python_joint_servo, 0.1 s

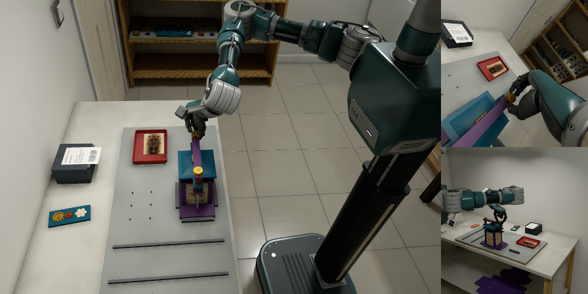R joints 89 40 -98 113 63 -112 142, 497 -168 235, 1 0 -100, 32 -95 0, 24, tips 14 27 123, 24 66 125, 5 64 125, -10 43 56, -22 42 51. Torso joints 785. Base. Camera 609 552 916, -18 -68 -71, -98 20 6
arm.servo_j([1.552, 0.697, -1.718, 1.967, 1.098, -1.949, 2.475])
arm.gripper.move(0.024)
arm.move_thumb(0.014, 0.027, 0.123)
arm.move_index(0.024, 0.066, 0.125)
arm.move_middle(0.005, 0.064, 0.125)
arm.move_ring(-0.010, 0.043, 0.056)
arm.move_little(-0.022, 0.042, 0.051)
torso.move(0.785)
base.move(0.000, 0.000, 0.000)

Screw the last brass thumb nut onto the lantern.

arm.servo_j([1.575, 0.697, -1.723, 1.973, 1.118, -1.953, 2.476])
arm.gripper.move(0.030)
arm.move_thumb(0.015, 0.024, 0.124)
arm.move_index(0.024, 0.069, 0.125)
arm.move_middle(0.006, 0.069, 0.125)
arm.move_ring(-0.010, 0.041, 0.062)
arm.move_little(-0.021, 0.040, 0.056)
